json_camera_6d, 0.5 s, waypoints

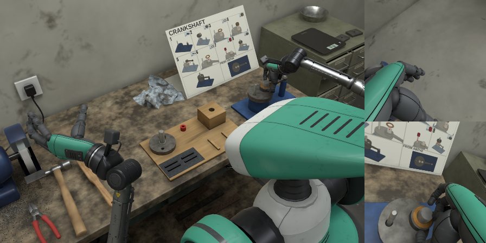R 337 -142 1403, -15 73 67, -7 -68 73, 34, tips 15 13 109, 15 80 111, 7 43 73, -10 40 64, -21 38 58. L -288 -19 816, -36 -72 59, 92 -19 33, 96, tips 15 12 123, 21 -106 124, 4 -106 125, -13 -107 122, -28 -104 102. Base. Camera 938, -3 -75 -66
{"right": {"position": [0.337, -0.142, 1.403], "rotation": [-0.987, -0.065, -0.149, -0.066, -0.680, 0.731], "gripper": 0.034, "thumb": [0.015, 0.013, 0.109], "index": [0.015, 0.080, 0.111], "middle": [0.007, 0.043, 0.073], "ring": [-0.010, 0.040, 0.064], "little": [-0.021, 0.038, 0.058]}, "left": {"position": [-0.288, -0.019, 0.816], "rotation": [0.129, -0.663, -0.737, 0.924, -0.190, 0.333], "gripper": 0.096, "thumb": [0.015, 0.012, 0.123], "index": [0.021, -0.106, 0.124], "middle": [0.004, -0.106, 0.125], "ring": [-0.013, -0.107, 0.122], "little": [-0.028, -0.104, 0.102]}, "base": [0.000, 0.000, 0.000]}

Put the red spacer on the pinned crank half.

{"right": {"position": [0.339, -0.163, 1.384], "rotation": [-0.987, -0.065, -0.149, -0.066, -0.680, 0.730], "gripper": 0.034, "thumb": [0.015, 0.013, 0.109], "index": [0.015, 0.080, 0.111], "middle": [0.006, 0.043, 0.075], "ring": [-0.010, 0.041, 0.066], "little": [-0.021, 0.039, 0.059]}, "left": {"position": [-0.288, -0.019, 0.817], "rotation": [0.128, -0.664, -0.737, 0.924, -0.191, 0.333], "gripper": 0.096, "thumb": [0.015, 0.012, 0.123], "index": [0.021, -0.106, 0.124], "middle": [0.004, -0.106, 0.125], "ring": [-0.013, -0.107, 0.122], "little": [-0.028, -0.104, 0.102]}, "base": [0.000, 0.000, 0.000]}
